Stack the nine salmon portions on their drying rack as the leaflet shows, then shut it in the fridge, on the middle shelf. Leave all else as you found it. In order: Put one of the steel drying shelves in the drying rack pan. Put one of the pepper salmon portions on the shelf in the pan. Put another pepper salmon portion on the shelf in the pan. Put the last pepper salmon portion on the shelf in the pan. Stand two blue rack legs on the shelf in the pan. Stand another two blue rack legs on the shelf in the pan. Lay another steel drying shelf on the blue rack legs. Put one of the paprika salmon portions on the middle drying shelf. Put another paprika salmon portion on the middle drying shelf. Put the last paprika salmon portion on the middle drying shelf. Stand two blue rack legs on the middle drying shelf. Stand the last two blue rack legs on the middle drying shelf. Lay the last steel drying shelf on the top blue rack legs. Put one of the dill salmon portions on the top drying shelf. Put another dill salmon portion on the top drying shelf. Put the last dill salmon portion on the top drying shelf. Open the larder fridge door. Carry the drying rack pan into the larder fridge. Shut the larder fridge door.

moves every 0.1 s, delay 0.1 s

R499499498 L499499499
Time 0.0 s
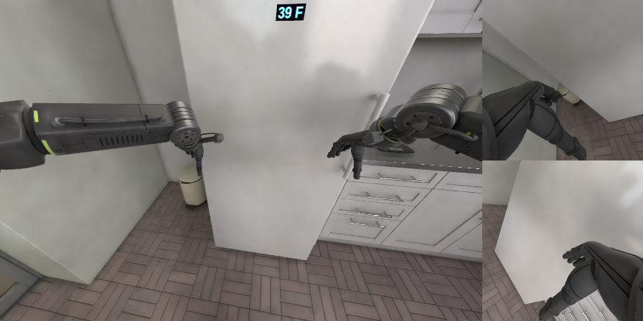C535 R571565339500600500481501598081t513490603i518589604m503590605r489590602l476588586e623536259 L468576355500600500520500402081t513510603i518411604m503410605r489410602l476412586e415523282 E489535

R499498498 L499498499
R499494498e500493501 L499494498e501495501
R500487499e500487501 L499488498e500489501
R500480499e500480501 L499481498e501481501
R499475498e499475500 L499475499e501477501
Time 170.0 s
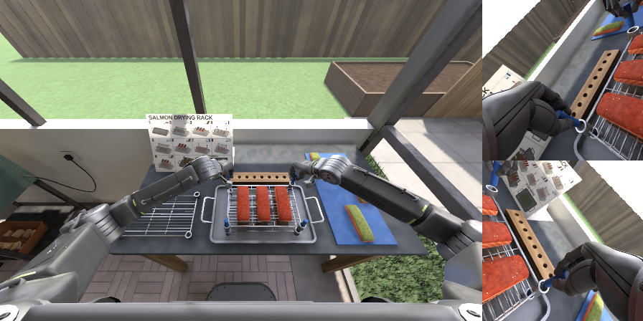C549 R558637347498600507458493591006t513530604i520547605m506550605r492536547l482535543e615585265 L488637347504600507458508410005t513470604i520454605m505450605r491464547l482465543e413601282 E500549

R500505497 L500505497
R500506498 L500506498
R499506499t500513496i499496499 L499506499
R499506499m499491496 L499506499
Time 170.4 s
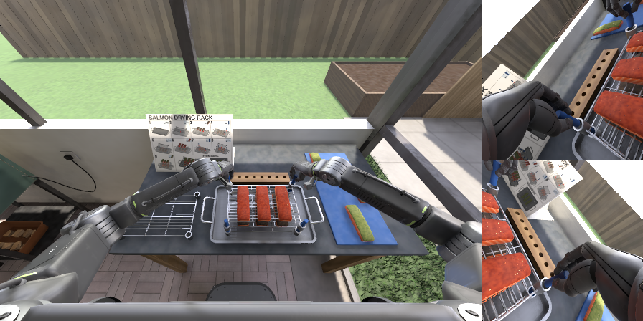C549 R558639346498600507458493591006t513530604i520547605m506550605r492536547l482535543e615586264 L488639346504600507458508410005t513470604i520454605m505450605r491464547l482465543e413601281 E500549

R499506499 L499507499
R499506499i499495498 L500507498
R500506499t501514495 L500507498
R500506499 L499506499
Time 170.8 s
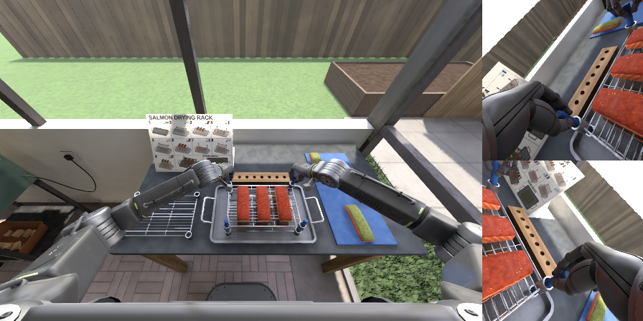C549 R558641347498600507458493591005t513531605i520547605m505550605r492536547l482535543e615587264 L488642346504600507458508410005t513470604i520454605m505451605r491464547l482465543e413602281 E500549

R500506498 L499506499
R499505498 L499504499
Lt499491497i500504499
Rt501515494i498495498m500490495
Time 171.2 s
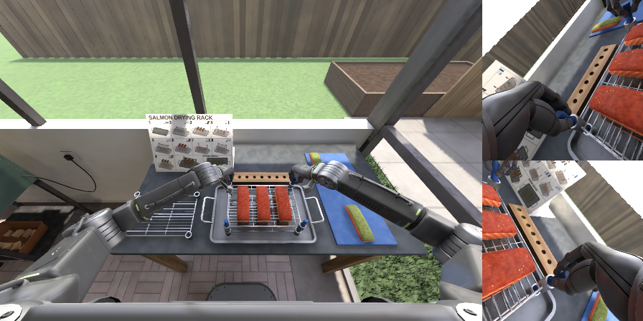C549 R558644346498600507458493591005t513531605i520546605m505550605r492536547l482535543e614588264 L488644346504600507458508410005t513470604i519454605m505451605r491464547l482465543e413603280 E500549

Lt499489496i499505498
Rt500515495m500490496 L500501499t499487496m500507497
R500500499 Lt500487495i498505498m500508497
hold
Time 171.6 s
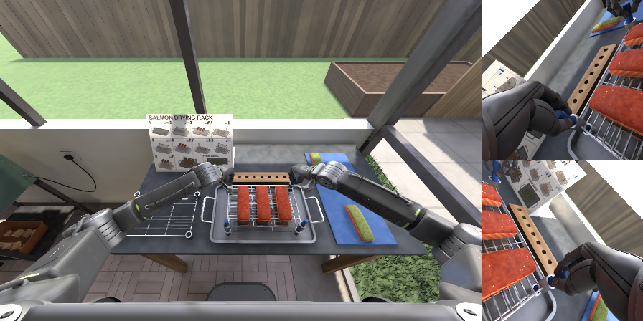C549 R558644347498600507458493591005t513531604i520547605m505550605r492536547l482535543e614588265 L488644347504600507458508410005t513470604i520454605m505450605r491464547l482465543e413603280 E500549

R500500499
Li499506498
hold
Rt500508498i499497499m500495498 Lt500494498i499503499m500504498
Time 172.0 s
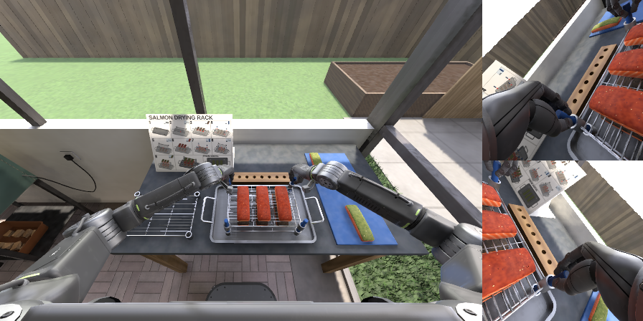C549 R558644347498600507458493591005t513531605i520547605m505550605r492536547l482535543e614588264 L488644347504600507458508410005t513470604i520454605m505450605r491464547l482465543e413603280 E500549

Rt500501500i500499500m500499500 Lt500500501i499500500m500501500
Rt500499500i500501500m500501500 Lt500501500i500499500m500499500
Rt500499500i500502500m500502500 Lt500501500i500498500m500498500
Rt500498500i500503500m500502500 Lt500502499i500497500m500498500
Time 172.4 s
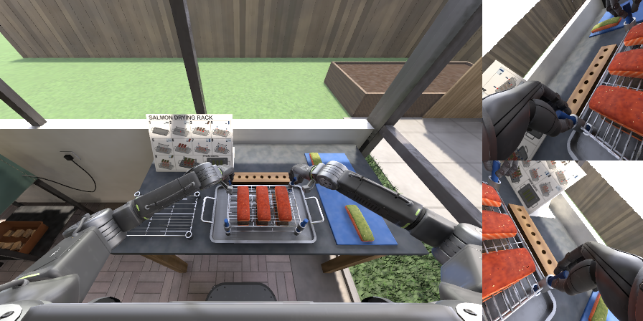C549 R558644347498600507458493591008t513529605i520548605m505552606r492536547l482535543e614588265 L488644347504600507458508410008t513471605i520453605m505449605r491464547l482465543e413603280 E500549

Rt500497500i500503500m500502500 Lt500503500i500497500m500497500
R499499499t500497500i500504500m500503500 Li500497500
Rt500497500m500502500r500500501l500500501 L499499499t500501500i500496500m500499500r500500501l500500501
Rt500498499m500500499r500497503l500499503 Lt500501500m500501500r500501503
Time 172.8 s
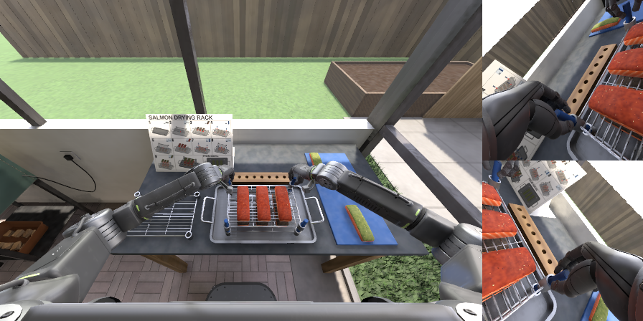C549 R558644346498600507458493591015t513526605i520552605m505555606r492536547l482535543e614588264 L488644346504600507458508410014t512474604i520450605m505446605r491464547l482465543e413603280 E500549

Rr500498505l500499502 Ll500502504
R498490499t500496500i500505501m500503500r500499503l501499504 L498490499t500506500i500494500m501496500r500502505l500501503
R497475498t500495500i500506500m500505500r500500502l500500503 L497474499m501495500r500500504l501501504
R487468494500498500500t500495500m500505500r500500502 L486467499500499500500i500495500l501501503
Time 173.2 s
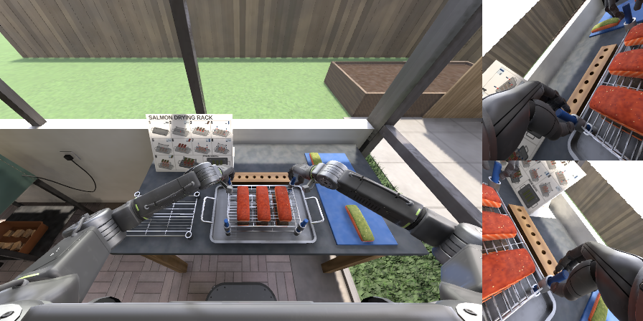C549 R558642346498600507458493591020t513523605i520556606m505556605r492534551l482534547e614587264 L488642346504600507458508410020t512477604i520444605m505444605r491466551l481466546e413603280 E500549

R471473488500495500500t500491500i500508500m500508500 L470472498500497501500t500508500i500492500m500492500r500500502
R455484483500492500500i500507500r500500502l500500501 L453484497499495501500t500507500i500493500m500493500
R444492479499490500500r500500503l501499502 L442492498499494500500r500500501l500500501
R439497478499489500500 L436497498499494500500r500500501
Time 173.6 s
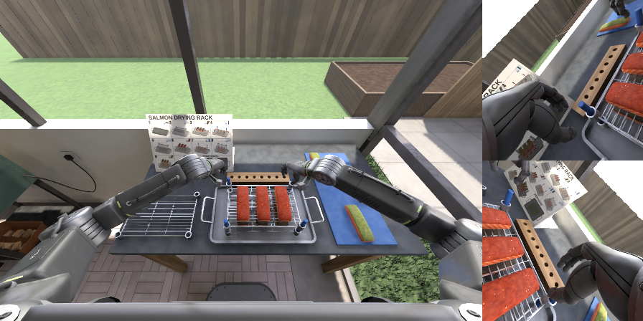C549 R547634343497600507453493588037t513514605i520564605m505564605r492534554l482534549e614587266 L477634346503600507462507408036t512485604i520436605m505436605r491466554l482468549e406598279 E500549

R437498477499489500500 L434499497499494500500m500499500e461477474
R437499476500489500500 L434499497500493501500e463475474
R437499476500489500500 L435499497500493501500r500501501
R438499476500489500500 L435499498499493501500
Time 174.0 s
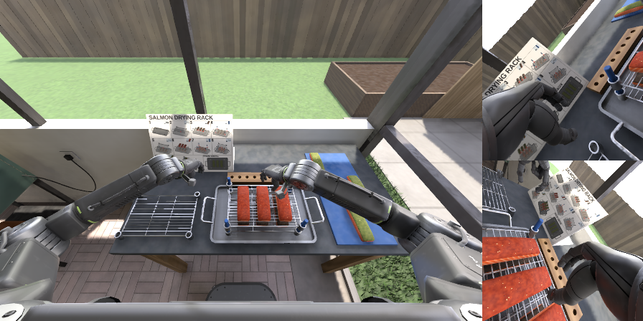C549 R526633335497600506441494581039t513513605i520565605m505565605r492534556l482533550e606593272 L454633346502600506469507405039t512486604i520435605m506435605r491466555l482467550e392591270 E500549

R438498477499489500500e462515522 L435499498499493500500
R439499476499489500500e460514521 L435499497499493500500
R439499475499490501500e458513519 L436499497500494501500
R440499473500490501500 L437499497500495501500
